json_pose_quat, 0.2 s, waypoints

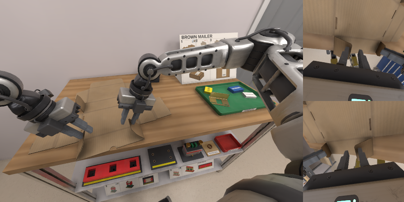R 389 -51 922, 2 40 -92, -4 -91 -40, 28. L 394 95 924, -1 -39 -92, -5 -92 39, 28. Base. Head -22 40. Camera 118 -32 1231, 71 -29 -64, -38 -93 0
{"right": {"position": [0.389, -0.051, 0.922], "rotation": [0.205, -0.978, 0.022, -0.006], "gripper": 0.028}, "left": {"position": [0.394, 0.095, 0.924], "rotation": [0.201, 0.979, -0.025, 0.000], "gripper": 0.028}, "base": [0.000, 0.000, 0.000], "head": [-0.389, 0.699]}

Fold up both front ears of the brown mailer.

{"right": {"position": [0.387, -0.087, 0.934], "rotation": [0.138, -0.990, 0.018, -0.002], "gripper": 0.068}, "left": {"position": [0.399, 0.130, 0.934], "rotation": [0.132, 0.991, -0.025, -0.001]}, "head": [-0.388, 0.699]}
